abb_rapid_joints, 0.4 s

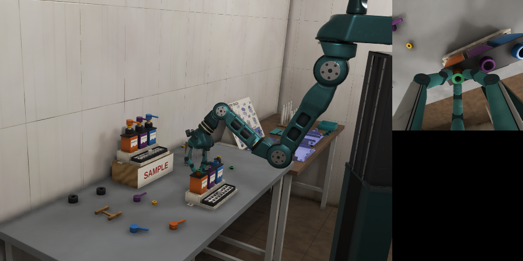R joints 22 16 109 17 -89 157, 485 -130 135, 0 0 -100, -99 -10 0, 23, tips 0 -20 152, 18 10 153, -16 9 153. Torso joints 778. Base. Camera 516 1313 702, -1 -96 -28, -100 -1 6
MoveAbsJ [22.1,16.0,109.2,17.4,-88.8,157.4], vmax, fine, tool0;
g_MoveTo 22.7;
Set_thumb [0.0,-20.1,152.3];
Set_index [17.6,10.2,152.5];
Set_middle [-16.1,9.3,152.6];
Set_torso [777.6];
Set_base [0.0,0.0,0.0];

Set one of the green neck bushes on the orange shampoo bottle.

MoveAbsJ [22.1,16.0,109.1,17.4,-88.6,157.4], vmax, fine, tool0;
g_MoveTo 28.7;
Set_thumb [0.0,-24.2,152.5];
Set_index [19.9,11.4,152.7];
Set_middle [-18.3,10.4,152.8];
